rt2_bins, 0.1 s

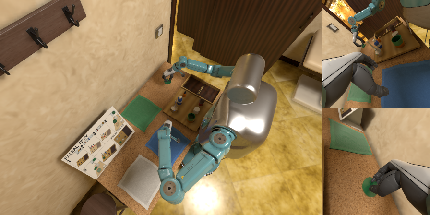R 545 -213 106, 1 0 -100, 84 54 1, 7, tips 15 33 124, 21 55 125, 4 56 125. L 330 200 163, 0 0 -100, -35 94 0, 70, tips 15 -4 125, 21 -89 126, 4 -90 125. Base. Camera 198 559 1223, 21 -41 -89, -88 -48 1

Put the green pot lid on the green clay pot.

0 117 118 131 128 128 136 255 128 128 128 128 128 128 128 128 128 128 128 128 128 128 128 68 128 128 128 128 128 128 128 128 128 128 128 128
